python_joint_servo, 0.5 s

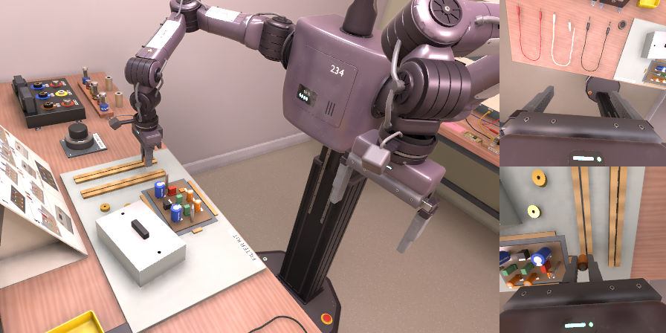R joints 94 69 -113 106 -71 -4 132, 423 -352 91, 0 0 -100, -12 -99 0, 17. L joints -11 141 23 102 -81 50 123, 432 340 429, 0 0 -100, 0 -100 0, 110. Torso joints 789. Base. Camera 870 486 789, -59 -55 -59, -74 65 14
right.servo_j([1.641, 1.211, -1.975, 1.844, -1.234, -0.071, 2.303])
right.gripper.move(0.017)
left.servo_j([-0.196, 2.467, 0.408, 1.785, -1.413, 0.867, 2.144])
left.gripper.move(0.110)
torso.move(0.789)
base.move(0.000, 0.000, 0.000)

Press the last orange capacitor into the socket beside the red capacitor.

right.servo_j([1.660, 1.148, -1.932, 2.106, -1.309, -0.110, 2.619])
right.gripper.move(0.000)
left.servo_j([-0.198, 2.470, 0.408, 1.782, -1.413, 0.869, 2.143])
